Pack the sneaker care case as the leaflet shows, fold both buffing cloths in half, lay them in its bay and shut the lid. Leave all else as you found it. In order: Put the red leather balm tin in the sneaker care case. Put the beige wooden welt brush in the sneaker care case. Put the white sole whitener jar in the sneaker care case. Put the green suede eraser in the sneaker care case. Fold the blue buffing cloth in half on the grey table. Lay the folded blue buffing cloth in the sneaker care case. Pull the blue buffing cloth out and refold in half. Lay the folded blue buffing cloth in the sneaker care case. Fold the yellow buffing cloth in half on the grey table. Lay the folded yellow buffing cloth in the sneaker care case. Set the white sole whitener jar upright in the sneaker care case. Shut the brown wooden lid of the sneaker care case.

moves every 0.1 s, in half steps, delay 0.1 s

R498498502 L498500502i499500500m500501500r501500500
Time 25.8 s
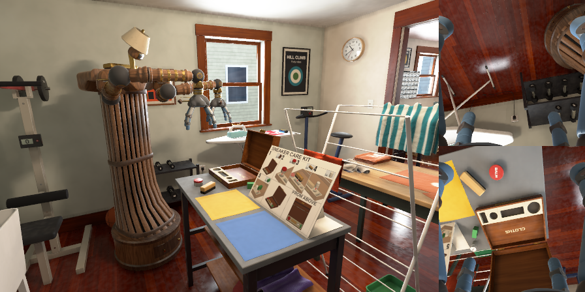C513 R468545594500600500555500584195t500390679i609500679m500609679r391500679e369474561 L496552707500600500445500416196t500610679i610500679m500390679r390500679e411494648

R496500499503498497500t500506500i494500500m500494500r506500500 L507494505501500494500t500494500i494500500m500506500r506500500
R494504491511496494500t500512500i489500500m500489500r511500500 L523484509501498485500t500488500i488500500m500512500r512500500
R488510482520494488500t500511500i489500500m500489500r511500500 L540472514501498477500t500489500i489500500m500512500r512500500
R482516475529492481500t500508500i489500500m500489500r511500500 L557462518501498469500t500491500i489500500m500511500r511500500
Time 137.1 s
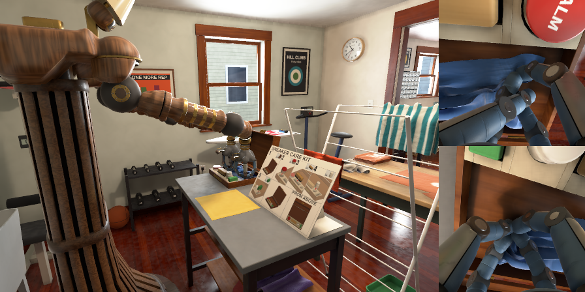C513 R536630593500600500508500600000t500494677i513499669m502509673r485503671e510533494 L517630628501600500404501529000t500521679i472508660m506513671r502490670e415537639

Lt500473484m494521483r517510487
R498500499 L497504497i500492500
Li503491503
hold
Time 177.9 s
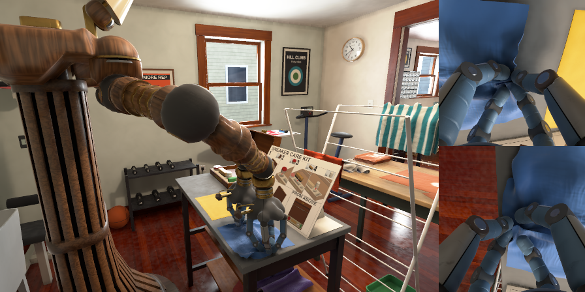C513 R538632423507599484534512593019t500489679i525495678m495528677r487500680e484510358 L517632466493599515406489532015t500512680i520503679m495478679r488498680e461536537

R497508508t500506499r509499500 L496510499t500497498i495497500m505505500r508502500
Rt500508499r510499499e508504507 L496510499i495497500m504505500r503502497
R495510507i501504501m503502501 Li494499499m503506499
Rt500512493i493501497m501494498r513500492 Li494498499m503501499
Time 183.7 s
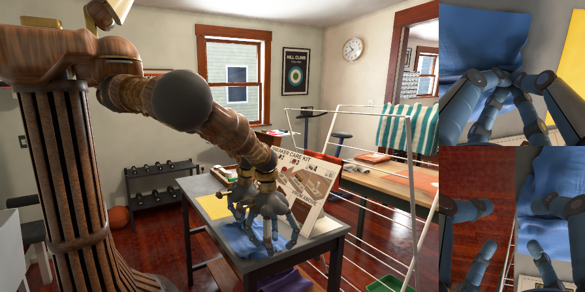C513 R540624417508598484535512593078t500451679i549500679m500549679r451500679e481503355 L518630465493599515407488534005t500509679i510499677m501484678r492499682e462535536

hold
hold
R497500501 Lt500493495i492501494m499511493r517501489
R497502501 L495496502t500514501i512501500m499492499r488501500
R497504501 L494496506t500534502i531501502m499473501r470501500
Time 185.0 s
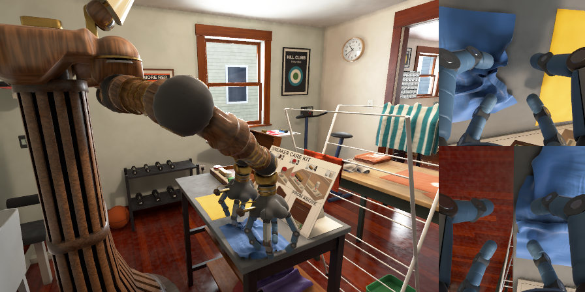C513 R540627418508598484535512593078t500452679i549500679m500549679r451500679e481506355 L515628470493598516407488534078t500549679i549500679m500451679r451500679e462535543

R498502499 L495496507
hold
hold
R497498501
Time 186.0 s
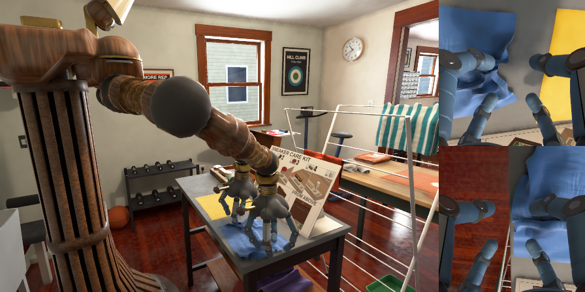C513 R538625420504600491536507593066t500456678i543500677m500542678r457500677e479505354 L517625468495599510406492534067t500545678i542500677m500458677r458500677e463534547

R487480525529502513500t500498501 L514480467471500487500t500501501i504500501m500496501r496500501
R488492521531500514500 L514490467467500486500i503500501m500496501r496500501e496516541
R491500518532500512500 L511498470467502486500
R491506518532500512500 L509504476467502486500i502500501
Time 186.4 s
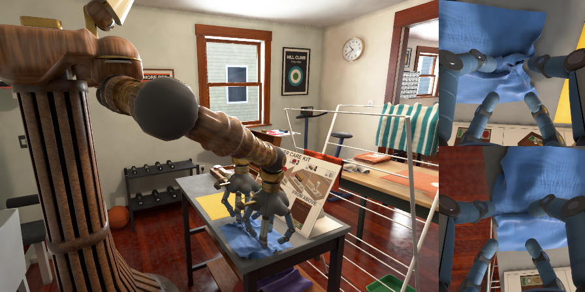C513 R536622426494599512537491592071t500455679i545500679m500545679r455500679e472510350 L521622459505599489407509535070t500545678i544500678m500456678r455500678e462538557

R492510516528500510500 L508512479471502487500
R493516512523500508500 L506516483476502489500
R494520506513500505500 L502520490486502493500
R495518502 L498522499
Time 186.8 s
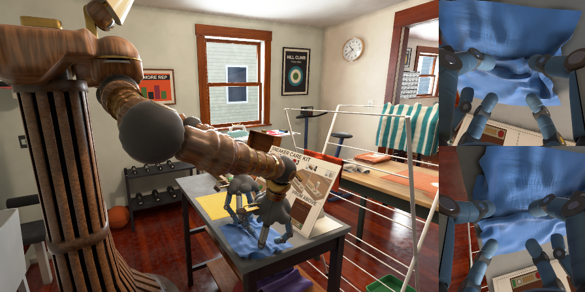C513 R535625429487594531539476589071t500455679i545500679m500545679r455500679e467519349 L523625454513595470409523533071t500545678i545500679m500454679r454500679e458545563

R497510501 L497512501498500499500
hold
L497498501
hold
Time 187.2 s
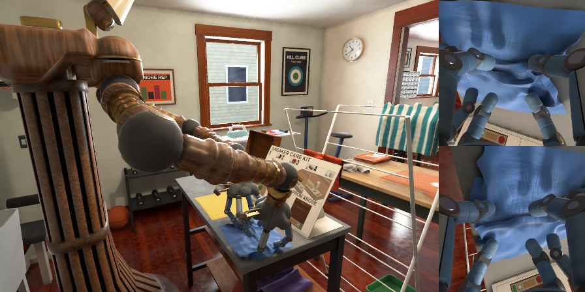C513 R534627430487594531539476589071t500455679i545500679m500545679r455500679e467520349 L524627454514594469409524533071t500545678i545500679m500454679r454500679e457547563

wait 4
R496496499
hold
R497498501
Re511500506
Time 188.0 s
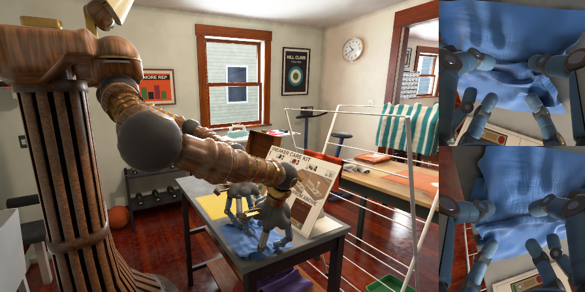C513 R534627429487594531539476589071t500455679i545500679m500545679r455500679e467520349 L523627454514594469409524533071t500545678i545500679m500454679r454500679e457547563

hold
hold
R496502501 L497504503
R497508501 L497510503
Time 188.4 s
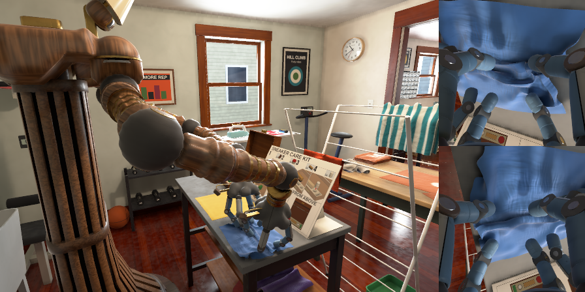C513 R534628429487594531539476589071t500455679i545500679m500545679r455500679e467520349 L524628454514594469409524533071t500545678i545500679m500454679r454500679e457547563

R497512501 L497512501
R497512501 L497510501
L497506501
R497504501 Lt500501501
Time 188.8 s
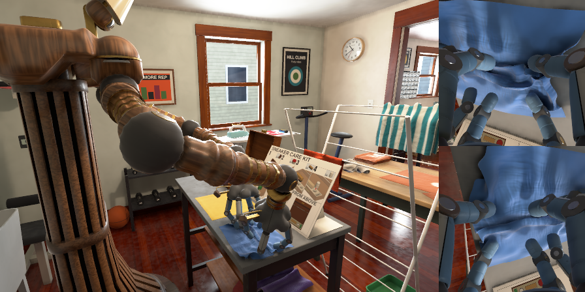C513 R534629429487594531539476589070t500456678i545500679m500545679r455501679e468521349 L523629454513594469409524533070t500544678i545500679m500454679r454499679e457548563

Rt500498501 Lt500502501
Rr499498500
Rt500501501i497500500m500497500r502499500 Lt500499501i498500500m500503500r502501500
R498504499t500503501i495500500m500494500r504499500 L497506503t500497501i496500500m500505500r504501500
Rt500503501 Li495500500
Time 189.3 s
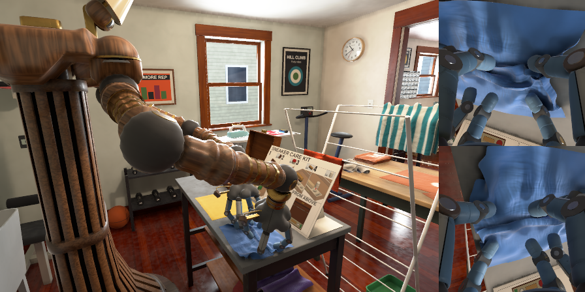C513 R534630429487594530539477589068t500456678i544500679m500544679r455501679e468521349 L523629454513594469409524533068t500544678i545500679m500456679r455500679e457548562

R500506500t500504500i495500500m500494500r504499500 L499506504t500496500i495500500m500505500r504500500
R503506499t500505500i495500500m500494500r504499500 L500508506t500496500i495500500m500505500r504500500
R503506499i495500500m500494500r504499500 L500508506t500496500i495500500m500505500r504500500
Rt500504501i495500500m500494500r504499501 L500508506t500496500i495500500m500505500r504500500
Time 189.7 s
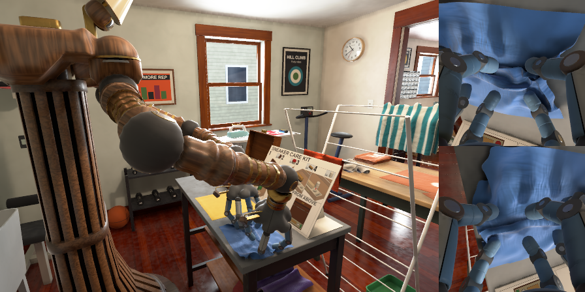C513 R534630428486594530539477589054t500462678i537500679m500536679r461501678e468521349 L523630455513594469409523533056t500538678i538500679m500462679r461500678e456548563

R501506498t500504500i495500500m500494499r504499500 L498506506t500497501i495500500m500505500r504500501
Rt500504500i495500500m500494500r505499500 L498506506t500497501i495500500m500505500r504501501
R501506498t500504500i495500500m500495500r505499500 L496508505t500497501i495500500m500505500r504501500
R501506498t500504500i495500500m500495500r505498500 L496508505t500496500i495500500m500505500r505501500
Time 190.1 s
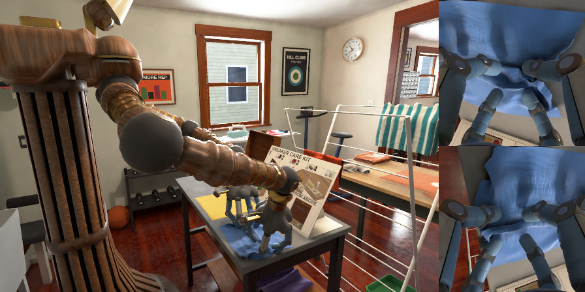C513 R535630427486594530539477589043t500467678i531500679m500529679r465502679e468521349 L523630456513594469409524533045t500533679i532500679m500468679r465499679e456548564

R501506498t500504501i495500500m500494500r505498500 L496508505t500496500i495500500m500505500r505501500
R501506498t500503501i495500500m500494500r505498500 L498508506t500496500i495500500m500505500r505501500e502498501
Rt500504501i495500500m500494500r505498500 L498508506t500497501i495500500m500505500r505501500
R502508501t500504500i495500500m500494500r505499500 L498508506t500497501i495500500m500505500r505502500
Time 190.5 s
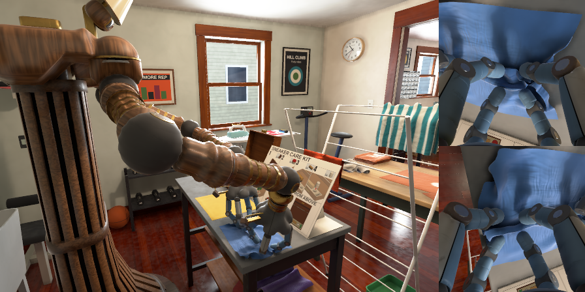C513 R535630427486594530539477589033t500471679i526500679m500523679r470501679e467522349 L522630457513594469409524533036t500528678i527500679m500473679r469498679e456548565

R504508499t500505500i494500500m500494500r505499500 L500508506t500497501i495500500m500506500r505502500
R504508499t500504500i494500499m500494499r505499500 L500510506t500496501i495500500m500506500r505501500
Rt500503500i494500499m500494499r504499500 L502510507t500496500i495500500m500506500r505501500
R500508500t500503501i495500500m500494500r504499501 L502510507t500501500i494500500m500506500r505501500
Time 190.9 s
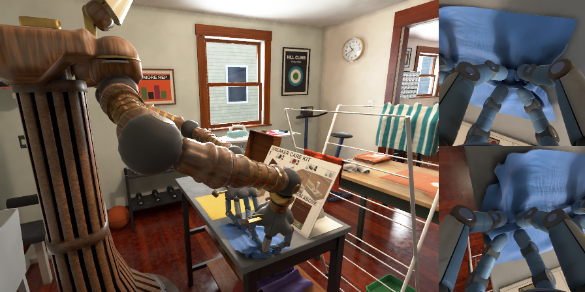C513 R536631426487594531539477589019t500477678i519500679m500516679r477501679e467522349 L521631457513594469409523533023t500523679i521500679m500480679r476499679e456548566

R501508498t500503501i496500500m500495500r505499500 L502510507i494500500m500506500r505501500
Rt500503501i495500500m500495500r505499500 L499510508i494500499m500506499r505500500
R498508499t500503501i495500500m500494500r505498500 Li494500499m500507499r505500500
R498508499t500504501i495500500m500494500r505498500 L496510505i494500499m500506499r505500500
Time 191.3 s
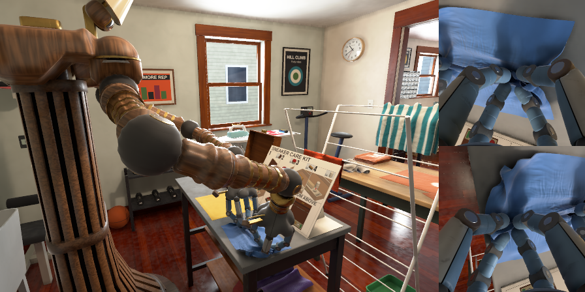C513 R536631425487594531539476589009t500482678i514500679m500511680r481503679e467522349 L522631458513594469409524533016t500522677i514500679m500487679r482499679e456549567

R500508500t500504501i494500500m500492501r501497500 L495510507i495500500m500506500r505501500
R498510499t500505500i493500499m500491499 Li495500500m500506500r505501500
R497510497t500505500i492500500 L495510507i494500499m500508501r505501500
Rt500505500i491500500 Li491499500m500509499r506501499
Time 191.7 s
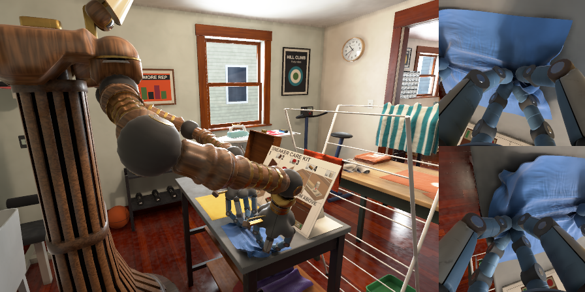C513 R536631424487594531539476589001t500488679i511500681m499508683r482503679e467523349 L522631459514594468409524533012t500521677i513501681m500490682r486498679e455549568

R500510500t500501500i490500499m501494498r501497500 Li490499499r506502499
Rt500505497i488500493m502486493r509497496 L494510504i489499498r506502500
Rt500510494i479500488m502478488r515497492 Lr507502500
Rt500513492i475500484m503473484r519497489 L495512502r509502501
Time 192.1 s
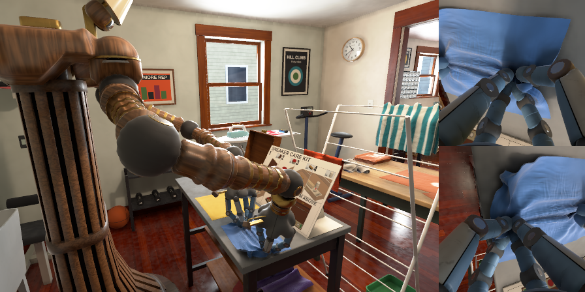C513 R536631424486594531539476589000t500489679i509500683m497508683r484502678e467523349 L522631459514594468409525533012t500522677i511501684m501490683r489498681e455549568

Ri475500485m503473485 Lr510502499
R499508502r518498490 Lt500498499i484499492m498515493r510502493
Lt500493497i477499488m497523488r515501488
Lt500489495i471498484m497530484r520502484
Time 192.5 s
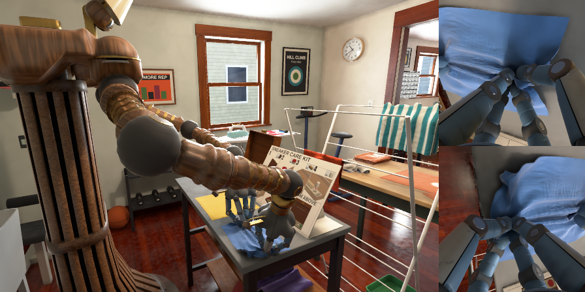C513 R536631424486594531539476589000t500489679i508500682m497507682r484501678e467523349 L522631460514594468409525533013t500522677i509502683m502489684r492499681e455549568

Li473498485
Lr521501486
hold
hold
R499502502498500499500e509494503 L495506502504500501500
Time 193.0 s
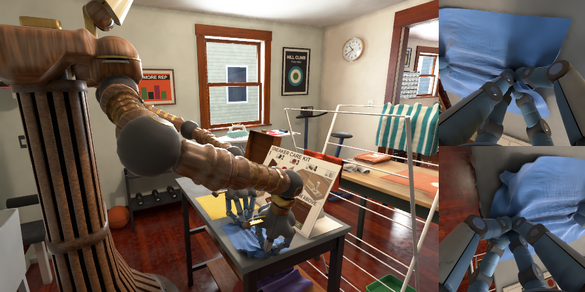C513 R536631424486594531539476589000t500489679i508500682m497507682r484501678e467523349 L522631459514594468409525533009t500519676i508503683m502491683r492500680e455549568

R499496504494500498500 L496498501507500505500
R496488505493500495500 L496492499509500505500
R495478507491500495500 L496482499511500504500
R493464508486500493500t500511494i479500488m503477488r515499492 L497468497517500506500
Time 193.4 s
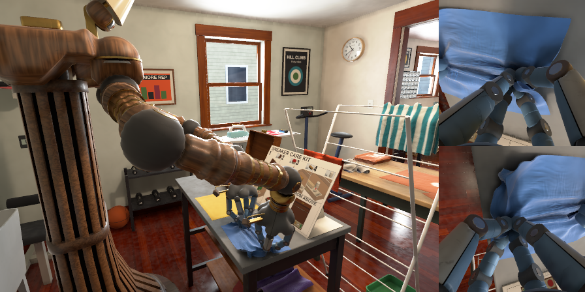C513 R536629425488596526538480590000t500489679i508500682m497507682r485501678e468518349 L522630459511596473408520534008t500520676i508505683m502492683r492502680e457546565

R493454508480498491500t500508496i484500491m503483491r510499495 L498456493521500508500t500497499i480495490m498520490r516498491
R493454508478500490500t500507496i485500492m503484492r509499496 L500452489521500508500t500498499i482495491m498518491r514498492
R495460509481500493500e528452510 L501458492520500509500t500499500i485495493m498515493r511498494e519450437
R495470507487500495500t500507496i485501492m503485493r508500496 L499470496515500505500
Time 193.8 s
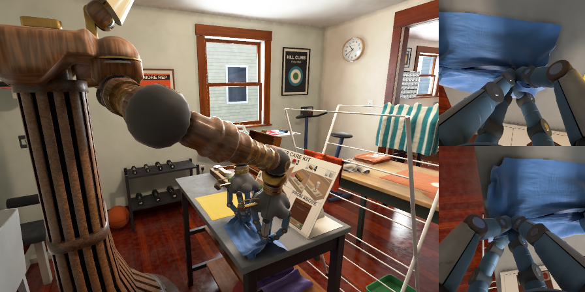C513 R536620426495599512537491592000t500488679i509499683m497506682r484500679e473507350 L522621458505599488407509536009t500520677i508505683m501492683r491502680e462536554

R499482504491500497500 L498480499509500503500
R497490503 L496490501r513498494
hold
hold
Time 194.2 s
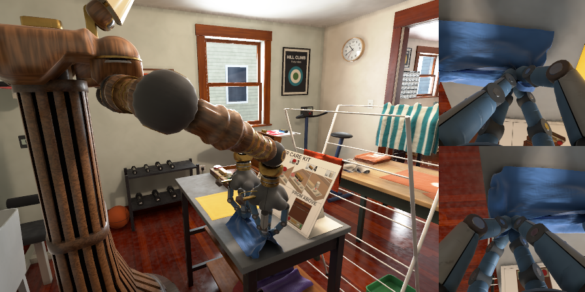C513 R536618426497600508537494593000t500488679i509499683m497507682r484500679e474504351 L522618458503600492407506536010t500521678i506506682m501492683r491503681e463534551

hold
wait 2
L497500501
hold
L497500501
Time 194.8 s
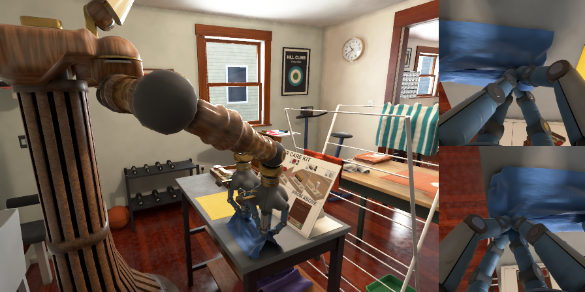C513 R536618426496600508537494593000t500488679i509499683m497507682r484500679e474504351 L522618458503600492407506536010t500521678i506506682m501492683r491503681e463534551

hold
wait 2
R493476512 L493474512
R489450526 L486448527
R479430546e512464507 L479430546t500496498i485494493m499516492r514497493e506474553
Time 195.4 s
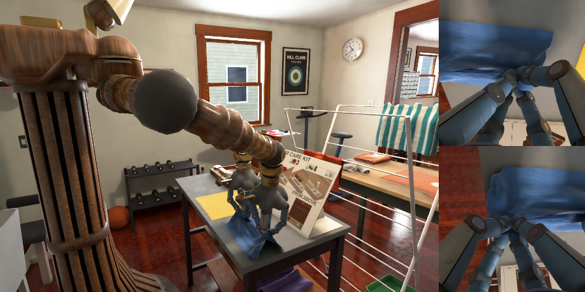C513 R535615428496600508537494593000t500488679i509499683m497507682r484500679e474501351 L522615459504600492407506536010t500521678i506506682m501492683r491503681e464532555

R473426563t500508496m503484492r509500495e520460514 L473428563e503474567
R467440578e532472522 L469438580t500495498i484494492m499518491r516497492e498476580
R463458589t500509496i482501491m503482491r511500495e544488531 L463458591t500494497i481494490m499520489r518497490
R460476598t500510494i480501489m503480489r512500493e554502539 L460478598t500493496i479494489m499522488r520497489
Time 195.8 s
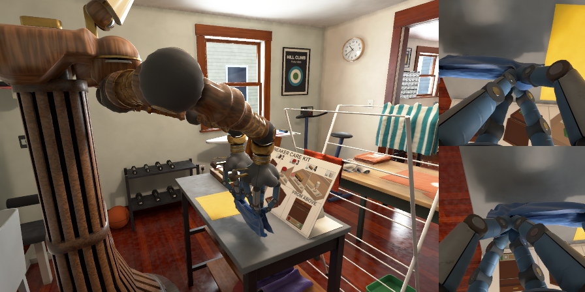C513 R529601442497600508537494593000t500488679i509499683m497507682r484500678e481494355 L516601474504600492407507536009t500521678i506506682m501492683r492503681e462527575

R457490601t500511494i478501488m503478488r514499492e561512548 L459490602501502503500t500491496i477494488m499524487r522497488
R456498603t500512493i477500486m503476487r516499491e564520553 L458496604t500490495i475494486m498526486r523497486
R456500603t500513492i475500485m503474485r517499490e565526560 L455498605
R456496603e566522564 L455500607r524497486
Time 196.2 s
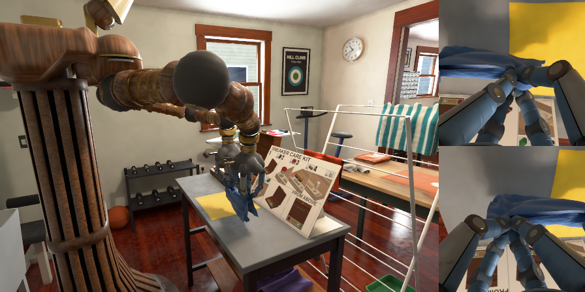C513 R521599462497600507537494593000t500489679i509499683m497507682r485501678e491496363 L508599493504600492407507537009t500521678i506506682m502493682r492503682e457528592

R458494604502502501500e566522575 L457498606
R455498605t500510494i481501489m503481490r512500493e565524579 L457498606
R456498603t500509496i483501491m503483492r510500495 L457498606
R456498603t500511494i481502489m503481490r512500493 L455500605
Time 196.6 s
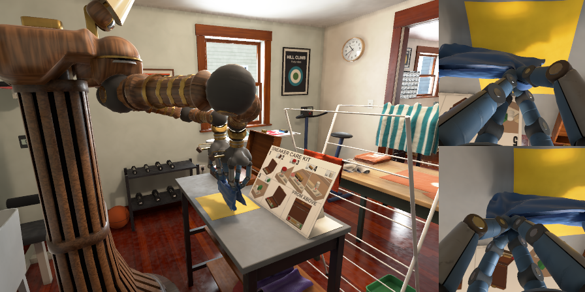C513 R512599485496600508538494592000t500488679i509498683m497506682r485500678e505500379 L499599516504600492407507537009t500521678i506506682m502493683r492503682e445529613

R456498603t500509495i483501490m503483491r511500494e557524602 L456500603e431498579
R456498603t500507497i486501493m503485493r508500496e553520606 L458498604502502501500e428492576
R459496602t500507496i485501492m503485492r509500495e545520610 L457498606e423494572
R456498603i485501493m503485493r508500496e540522612 L457498606t500491495i477494487m498524486r522497487e418496568
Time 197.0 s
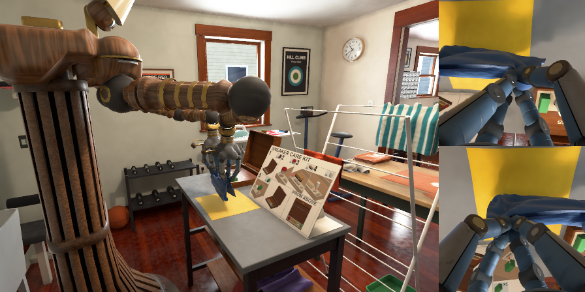C513 R502598510496600508538494592000t500488679i510499683m497507682r484500679e520506407 L489599542504600492408507538009t500521678i506506682m502493683r492503682e424529635

R456498603t500507496 L458498604t500490494i475494486m498526485r524497486e417490564
R458496604501502498500r508500496 L458498604t500490495e415490558
R457496601 L459498602t500493496i479494489m498523487r521497488e410490554
R459498602 L460498603t500496498i485494492m498517491r515498491e410488548
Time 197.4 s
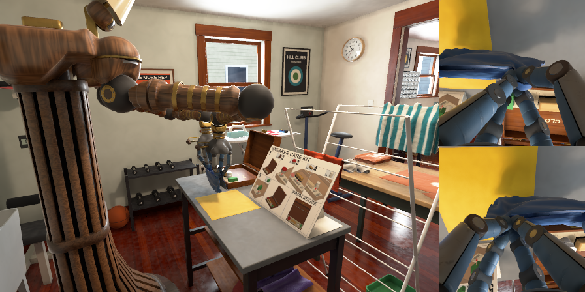C513 R493598533497600507539494592000t500488679i509499683m497507682r484500679e526509433 L480598565504600492408507538009t500520677i505506681m502492683r492502682e404528649

R465498602t500508496i483501491m503483492r510500495 L465498602499502502500t500498499i487494494m498515492r513498493e415488539
R480498597i484501491m503484492r509500495 L479498599t500497498i486494493m498517491r514498492e430488530
R496500592t500509495i482501490m503482491r511500494 L496500592e446490521
R514500584t500508496i485501492m503485493r509500496 L514500584t500498499i488494494m499516492r514498493e468490512
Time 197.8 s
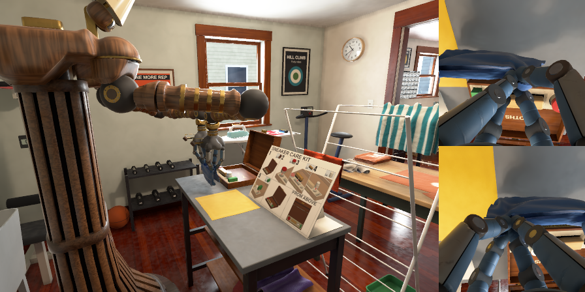C513 R487598553497600507539495592000t500488679i509499683m497506682r484500679e526511452 L474598585504600491408507539010t500521677i504506681m501491683r491502682e389526655

R526502573t500509495i483501490m503483491r511500494 L528502574t500496499i486494493m499518491r516498492e489486507
R538502561t500510494i481501489m503481490r513500493 L539502563t500498499i488494494m499516492r514498493e506492500
R543502552t500512494i478501488m503479489r514500492 L543500552e518494496
R541500540t500513493i477501487m503477488r516500491 L539500538t500497499i487494494m499517492r516498492
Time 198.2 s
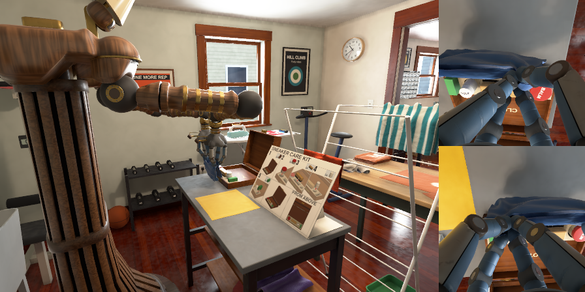C513 R492599570497600507539495592000t500488679i509499683m497506682r484500679e524512466 L479599602503600491408506539010t500520677i504506681m501491683r490502683e385523657

R533500527t500512494i478501488m503479489r514500492 L533500527503500499500t500498499i488494494r515498492
R519498513t500510494i480501489m503481490r512500493 L518498515t500497499r516498492
Rt500507496i485501492m503486493r508500496 Lt500498499r515498492
R499498496
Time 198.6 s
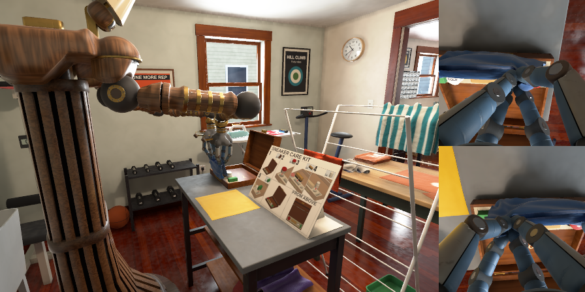C513 R499599578496600507539495592000t500488679i509499683m497506682r485500679e523513471 L486599609503600491408506539009t500520677i505507681m501492683r490503683e388523656

hold
Ri485501492
hold
R501500496 L499498496
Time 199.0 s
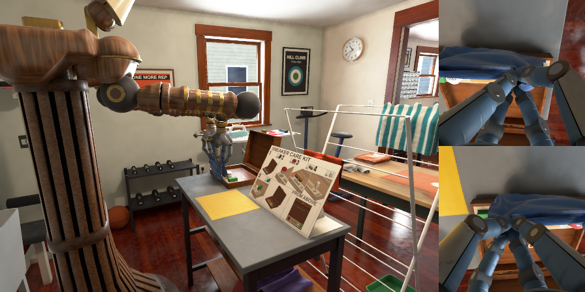C513 R499599577497600508539494592000t500488679i510499683m497506682r484500679e523513471 L486599609503600492408506539009t500521677i505507681m501492683r490503683e388522656

R502500494 L501498492
hold
hold
hold
